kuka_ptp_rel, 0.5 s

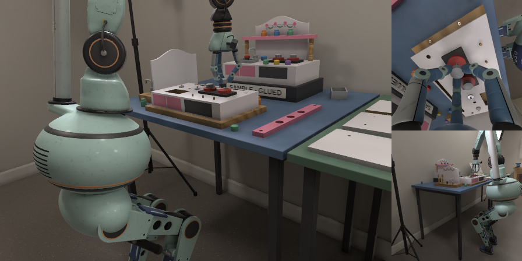R joints 34 0 127 9 45 -162, 276 -185 890, 0 1 -100, -54 84 1, 20, tips 0 -18 146, 17 9 145, -15 8 146. Torso joints 156. Base. Camera -485 -850 1060, 64 69 -32, 72 -70 -7

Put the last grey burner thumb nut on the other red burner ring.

PTP_REL {A1 -0.18, A2 0.64, A3 0.40, A4 -0.04, A5 -1.10, A6 0.07}
GRIP(5.3)
